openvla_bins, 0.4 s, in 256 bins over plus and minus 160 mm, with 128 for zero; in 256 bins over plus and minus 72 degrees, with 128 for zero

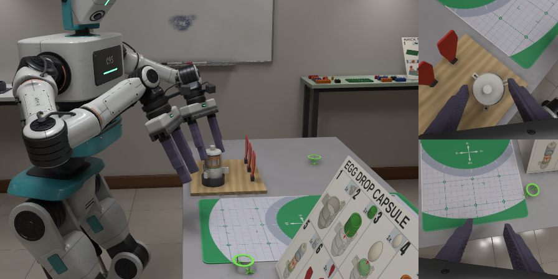R -50 85 1178, 43 89 17, -23 29 -93, 60. L 10 42 1490, 30 95 6, -62 24 -74, 76. Base. Camera 589, -1 -96 -29

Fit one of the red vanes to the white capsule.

128 128 128 128 128 128 119 135 107 122 128 108 122 151 128 128 128
